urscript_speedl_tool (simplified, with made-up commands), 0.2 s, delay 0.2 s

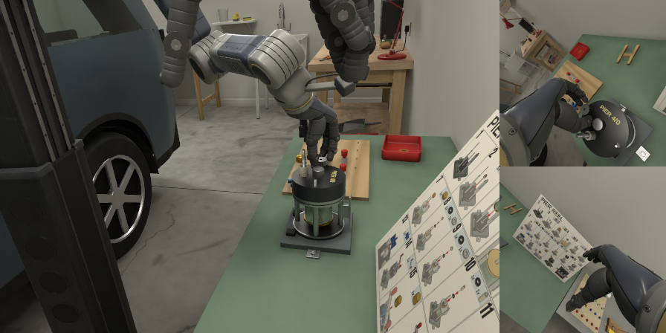R 2 40 252, 0 100 0, 100 0 -8, 96, tips 15 -12 123, 21 106 124, 4 106 125, -13 107 122, -28 104 102. L 115 295 659, 0 100 0, -61 0 -79, 28, tips 15 -25 124, 23 -68 125, 6 -68 125, -10 -40 66, -22 -39 60. Base. Camera 1288, -3 42 91, 100 8 0

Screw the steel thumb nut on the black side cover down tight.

right: speedl(in_tool([0.000, 0.000, 0.000, 0.00, 0.00, 0.00]), a=5)
right: rq_move(0)
right: set_thumb([0.000, 0.000, 0.000])
right: set_index([0.000, 0.000, 0.000])
right: set_middle([0.000, 0.000, 0.000])
right: set_ring([0.000, 0.000, 0.000])
right: set_little([0.000, 0.000, 0.000])
left: speedl(in_tool([0.000, 0.000, 0.000, 0.00, 0.00, 0.00]), a=5)
left: rq_move(220)
left: set_thumb([0.000, -0.003, 0.000])
left: set_index([0.000, 0.019, 0.000])
left: set_middle([0.000, 0.014, 0.000])
left: set_ring([0.000, 0.000, 0.000])
left: set_little([0.000, 0.000, 0.000])
set_base([0.000, 0.000, 0.00])
